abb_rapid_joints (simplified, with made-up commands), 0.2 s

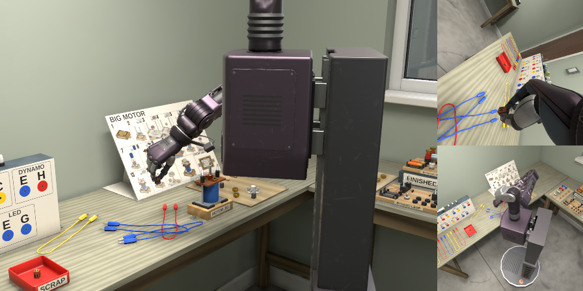R joints 48 97 -83 137 28 -28 15, 353 -293 174, 32 -27 -91, 64 77 0, 2, tips 13 28 104, 13 48 105, 6 38 53, -8 35 47, -19 35 43. Torso joints 749. Base. Camera -28 903 599, 17 -95 -26, -98 -18 0
MoveAbsJ [48.2,96.5,-83.1,136.7,28.3,-28.1,15.4], v10, fine, tool0;
g_MoveTo 2.2;
Set_thumb [12.5,28.0,104.1];
Set_index [13.4,47.6,105.3];
Set_middle [5.8,37.9,52.9];
Set_ring [-8.3,35.5,46.9];
Set_little [-18.5,35.4,42.8];
Set_torso [749.5];
Set_base [0.0,0.0,0.0];

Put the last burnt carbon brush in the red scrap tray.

MoveAbsJ [50.4,83.6,-81.6,137.6,24.1,-43.7,23.6], v300, fine, tool0;
g_MoveTo 0.0;
Set_thumb [13.4,39.3,99.9];
Set_index [15.2,35.5,100.3];
Set_middle [5.8,37.9,52.7];
Set_ring [-8.4,35.6,46.7];
Set_little [-18.2,35.4,42.8];
Set_base [-0.1,-0.1,0.0];
